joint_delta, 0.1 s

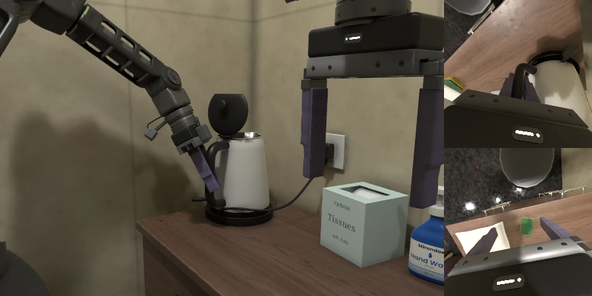R joints -86 15 -83 106 -5 74 4, 434 -198 1067, 0 0 -100, 0 100 0, 110. L joints 24 20 7 100 7 43 -69, 565 280 930, 30 -36 -88, 71 70 -5, 23. Torso joints 535. Camera 132 -410 1155, 54 82 -17, 83 -55 0

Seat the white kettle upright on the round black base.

R499500499501500499500500 L535509514471508544406477
